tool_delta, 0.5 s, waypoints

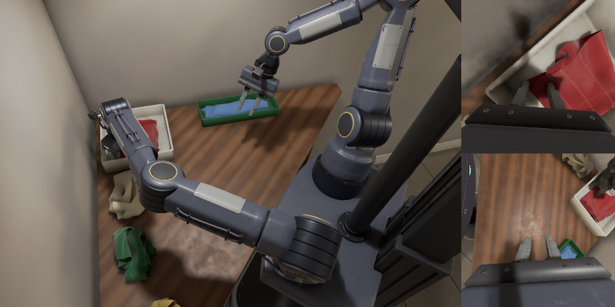R 77 708 739, -33 91 -27, -90 -22 37, 30. L -328 867 679, -16 98 13, 50 -3 86, 38. Base. Camera 889, 3 78 62, 100 -4 0

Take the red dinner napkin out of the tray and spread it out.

R500500500501499500500 L500500501500500500498 B501500500
